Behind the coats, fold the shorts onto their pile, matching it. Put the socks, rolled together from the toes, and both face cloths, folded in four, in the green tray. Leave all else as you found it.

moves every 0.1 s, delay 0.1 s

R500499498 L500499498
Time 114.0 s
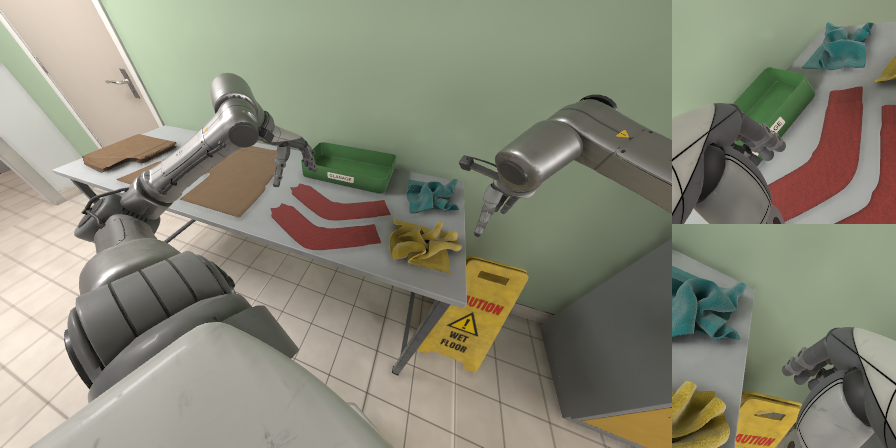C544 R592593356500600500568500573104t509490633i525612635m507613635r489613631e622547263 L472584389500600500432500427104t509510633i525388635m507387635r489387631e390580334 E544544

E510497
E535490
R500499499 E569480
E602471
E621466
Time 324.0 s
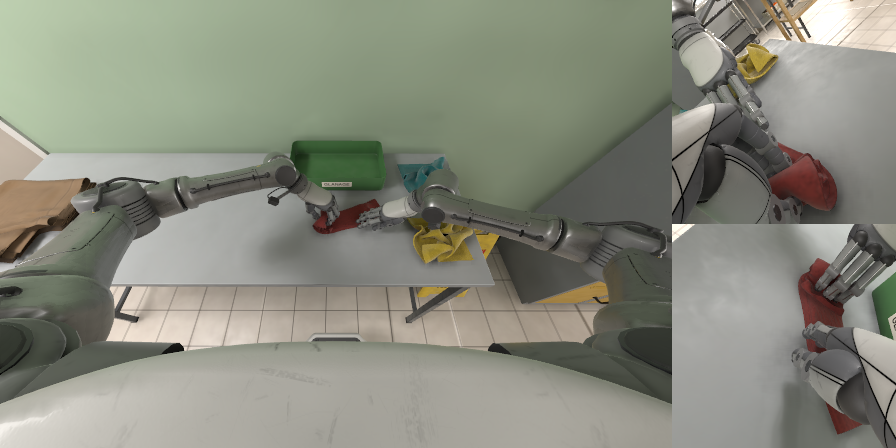C557 R547663349515599497404515522039t530605601i529655605m505665611r481657606e631591293 L490659357505600499402505521012t517460632i524433635m507432635r488435632e395590316 E500557

R506497498 L501496499502499509500t500494498
R508494498499501498500m499488511 L503495498502499512500t500494498m499504499
R509492498499500499500m499492508 L505493498503499514500t500493498
R510491498499500500500m499496504 L505493498503498515500t500493498r500502499
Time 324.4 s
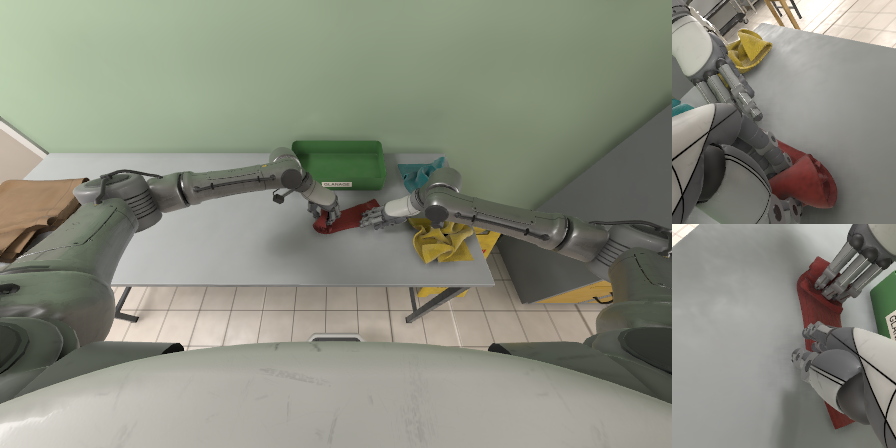C557 R549660348515599496404515523035t530605601i529655605m505656620r481657606e633589291 L490657357491600501402491520011t517461632i524434635m506433635r488435632e399586320 E500557

R510491499500500501500m500501499 L506492498503498515500t500493498
R510492499500501502500m500510490 L506493498503498514500t500493498
R511493499501501503500m501511489 L506495498503498514500t500492498i500505499r500501500
R513493499501500504500 L505496499503498514500t500492498
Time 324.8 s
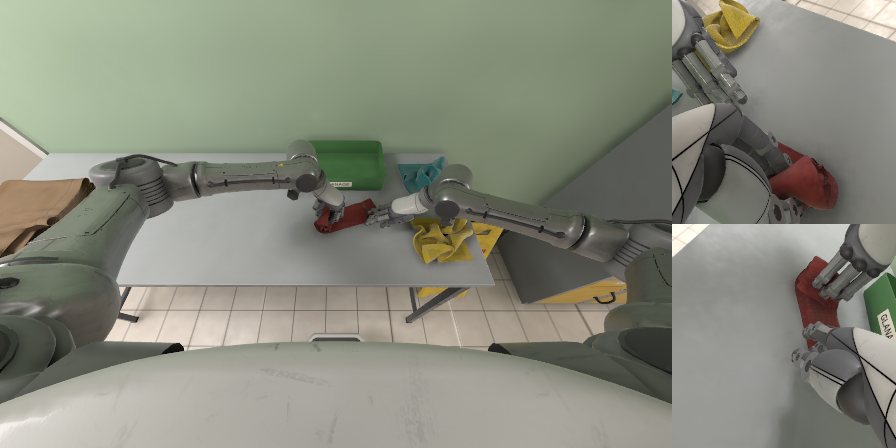C557 R553657348512599496404513524037t530605601i529655605m504660616r481657606e636585289 L491655356470595505406470516010t517461633i524435635m506434634r488437631e407582325 E500557

R515494499501500505500m500503496 L506496499503498515500t500492498
R516495499501500505500 L507497498503497515500t500491497i499506498m500503499r500502500
R516495498501500505500 L508497499502497514500t500491497
R515496498501500505500 L507497499502497514500t500491497
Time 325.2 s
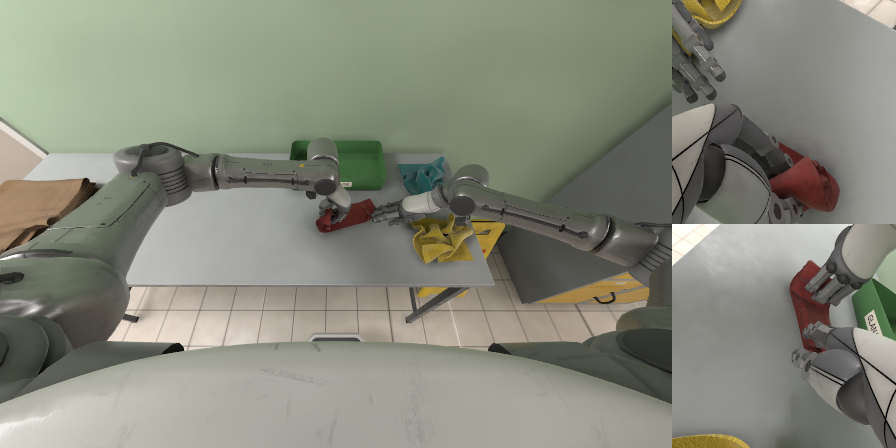C557 R559655348505600498403505523039t530605601i529655605m504665610r481657606e641581284 L493653356450587507414450511010t517461633i524435635m506434634r488438631e418579330 E500557

R514496498501500505500 L507498499502497514500t500491497
R513497498501500504500 L509499499502496514500t500491497
R514497498501500504500 L510499499502496514500t500491497
R515497498502501505500 L511499499501495514500t500491497
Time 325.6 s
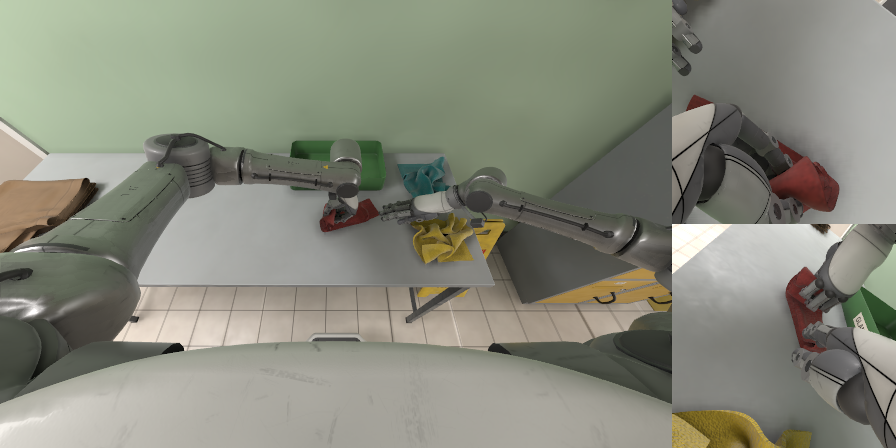C557 R565654347498600499403499523039t530605601i529655605m504665610r481657606e644578279 L496652357434575505426434506010t517461633i524436635m506434634r488438631e432577334 E500557

R516497498502502505500 L513501499501495513500t500491497
R516498497501502504500 L514503500501494510500t500491497
R515497497501502503500 L514506500501494508500t500491497
R510498497501501503500 L511506500500495506500t500491497
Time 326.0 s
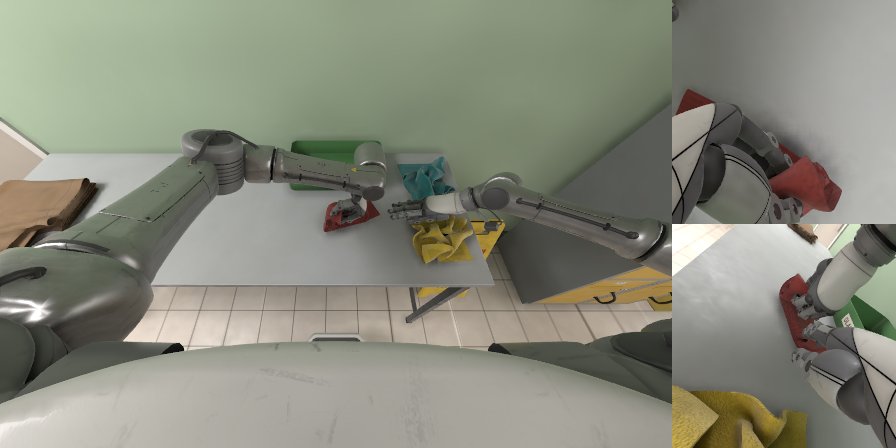C557 R571653347492600502404492525039t530605601i529655605m504665610r481657606e646576275 L500653357423563501437423501010t517461633i524436635m506434634r488438631e443577334 E500557

R506498498500501502500 L509505499500496504500t500491497
R503499498500501501500 Lt500491497
Lt500491497
Lt500491497
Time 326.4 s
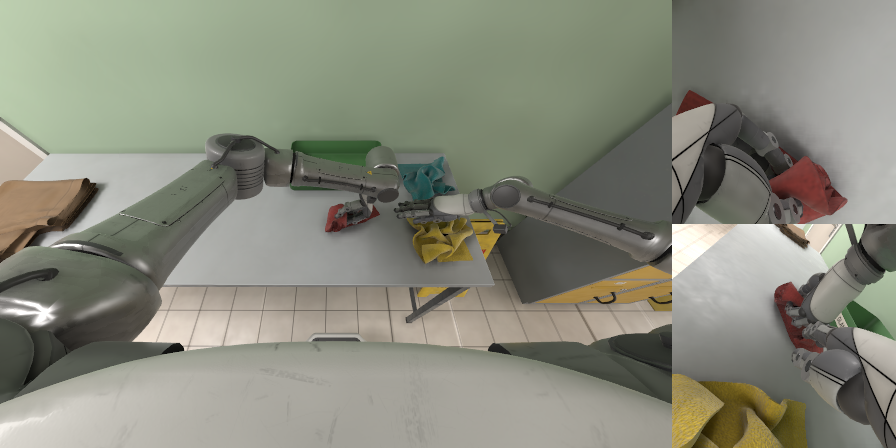C557 R574653347489599502404488527039t530605601i529655605m504665610r481657606e648574272 L504655357419558496442419497010t517461633i524436635m506434634r488438631e451578333 E500557

R498499499 Lt500491497
Lt500491497
Lt500491497
Lt500491497
Lt500491497
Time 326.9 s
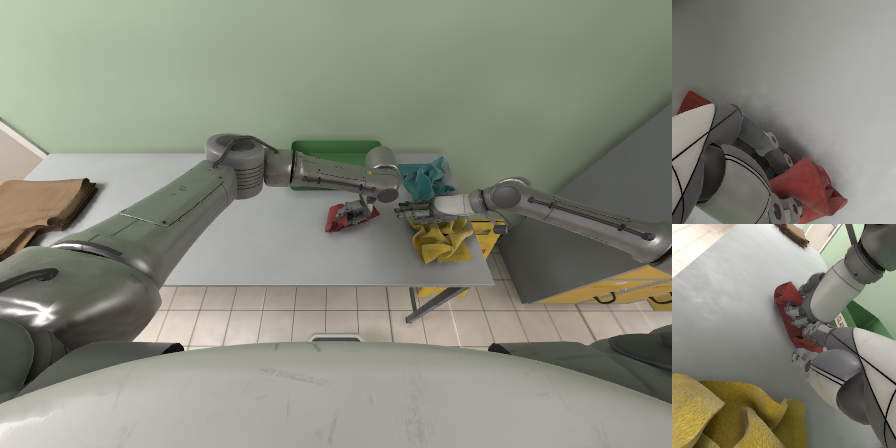C557 R574653347489599502404489527039t530605601i529655605m504665610r481657606e648574272 L504655357419558496442419497010t517461633i524436635m506434634r488438631e451578333 E500557

Lt500491497
Lt500491497
Lt500491497
Lt500491497
Lt500491497
Lt500491497
Lt500491497
Lt500491497
Lt500491497
Lt500491497
Lt500491497
Lt500491497
Lt500491497
Lt500491497
Lt500491497
Lt500491497
Lt500491497
Lt500491497
Lt500491497
Lt500491497
Lt500491497
Lt500491497
Lt500491497
Lt500491497
Lt500491497
Lt500491497
Lt500491497
Lt500491497
Lt500491497
Lt500491497
Lt500491497
Lt500491497
Lt500491497
Lt500491497
Lt500491497
L500499500t500491497
L501499500500499500500t500491497
L503499501500497500500t500491497
L505499502501495500500t500491497
L507499503501494500500t500491497
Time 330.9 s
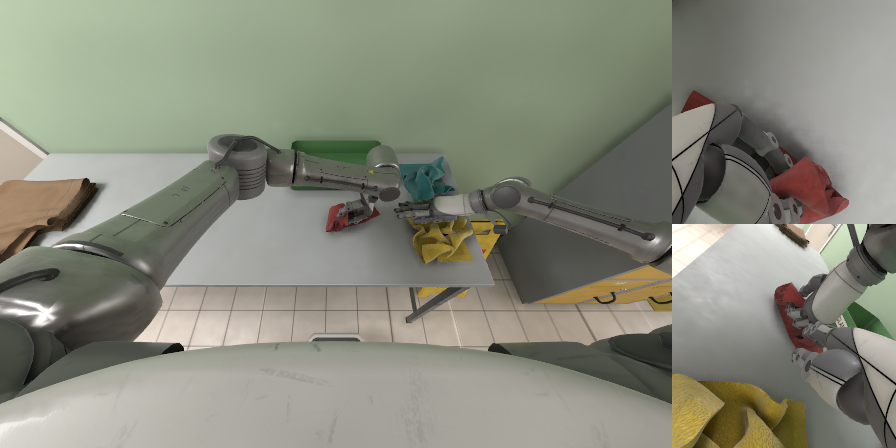C557 R574653347489599502404489527039t530605601i529655605m504665610r481657606e648574272 L505655357419558494442419496010t517461633i524436635m506434634r488438631e452578333 E500557

L507499502500494499500t500491497
L506499502500495499500t500491497
L504499502501496499500t500491497
L504499501501497500500t500491497
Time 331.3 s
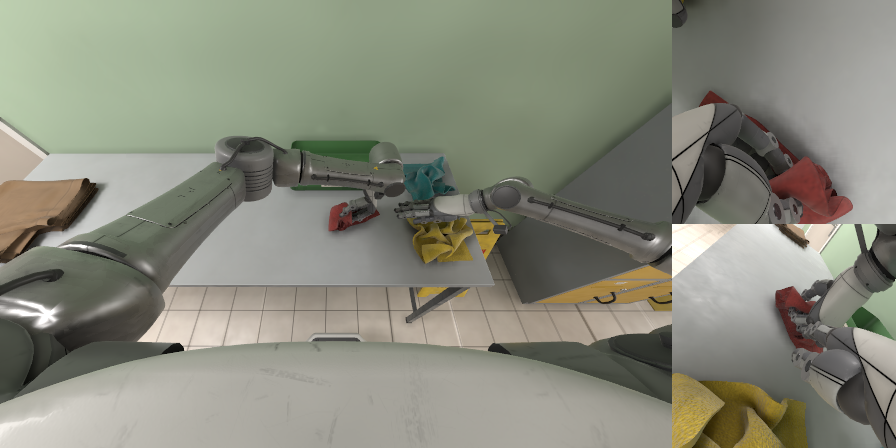C557 R574653347489599502404489527039t530605601i529655605m504665610r481657606e648574272 L508655359420559487442419490010t517461633i524436635m506434634r488438631e456579333 E500557

Lt500491497
Lt500491497
Lt500491497
Lt500491497
L499499499500499498500t500492498i500504499m500502500e500497501
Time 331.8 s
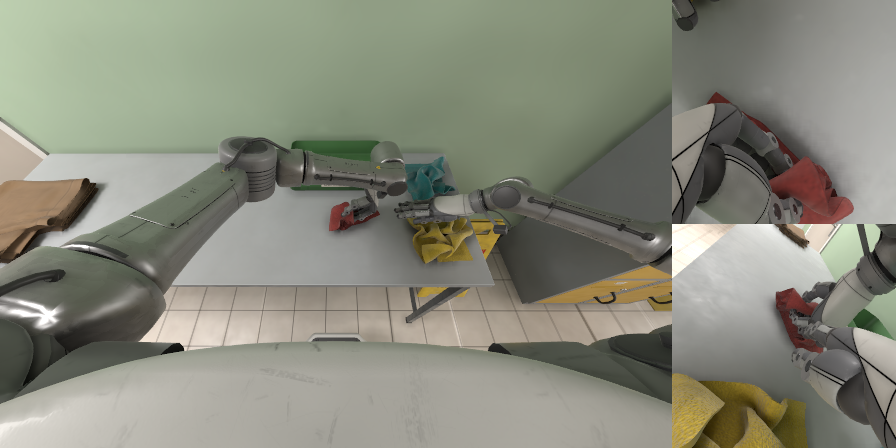C557 R574653347489599502404489527039t530605601i529655605m504665610r481657606e648574272 L509655359420559486442419489010t517461633i524436635m506434634r488438631e457579332 E500557

L502497498501499493500t499500499i500498500m500496500r500493501
L504496498502498489500t497513501i500488501m500488501r500484500
L503497499502498486500t497519501i500483501m500485501r500481500
L502497500502498486500t497518500i500486500m500488500
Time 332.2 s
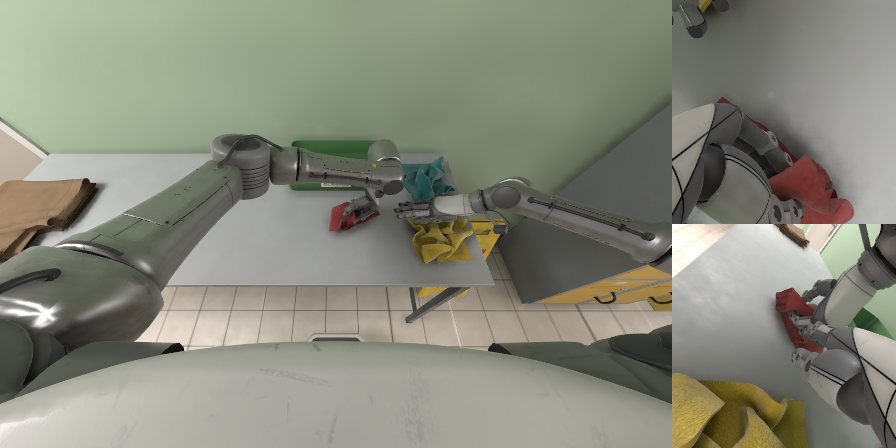C557 R574653347489599502404488527039t530605601i529655605m504665610r481657606e648574272 L511654359427567486434426487026t515469634i525427635m506426635r488427632e450578333 E500557

L501498500502499486500t499509500r500493499
L501499500503499487500i500498500
L501499500503499487500
L502499501503498487500
